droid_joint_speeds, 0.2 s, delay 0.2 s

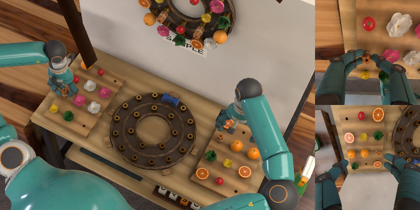R joints 134 81 -89 97 111 -95 -45, 519 -271 989, 0 0 -100, 0 100 0, 86, tips 0 -55 145, 12 48 147, -12 48 147. L joints 134 97 -106 120 -77 77 -44, 440 328 874, 0 0 -100, 1 -100 0, 17, tips 0 18 146, 12 -16 147, -12 -16 147. Torso joints 367. Base. Camera -286 -397 2428, 46 23 -86, 47 -88 2

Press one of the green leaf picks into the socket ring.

[-0.04, -0.14, -0.25, -0.54, -0.02, 0.13, -0.47, 0.53, 0.000, 0.026, 0.000, 0.000, -0.005, 0.000, 0.000, -0.005, 0.000, 0.03, 0.01, 0.01, 0.00, 0.01, 0.02, 0.00, 1.00, 0.000, -0.034, -0.015, 0.000, 0.026, -0.009, 0.000, 0.027, -0.010, -0.008, 0.000, 0.000, 0.00]
